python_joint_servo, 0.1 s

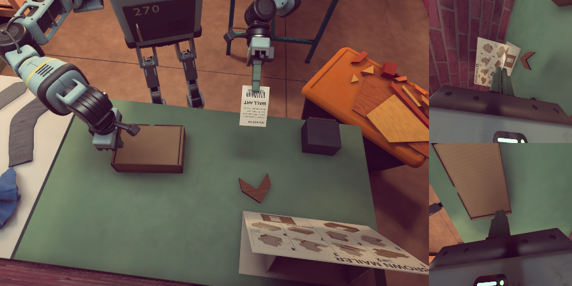R joints 111 33 -90 74 -87 92 -32, 581 -223 183, -4 1 -100, 96 -27 -4, 0. L joints 138 55 -115 121 -136 46 -16, 581 197 323, 83 -27 -49, -46 16 -87, 0. Torso joints 460. Base. Camera 1004 -48 899, -44 14 -89, 26 97 2
right.servo_j([1.941, 0.571, -1.575, 1.298, -1.519, 1.614, -0.565])
right.gripper.move(0.000)
left.servo_j([2.406, 0.953, -2.010, 2.120, -2.368, 0.800, -0.287])
left.gripper.move(0.000)
torso.move(0.460)
base.move(0.000, 0.000, 0.000)

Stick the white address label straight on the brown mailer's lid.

right.servo_j([1.910, 0.614, -1.596, 1.358, -1.574, 1.552, -0.559])
left.servo_j([2.356, 0.785, -1.964, 2.146, -2.452, 0.942, -0.098])
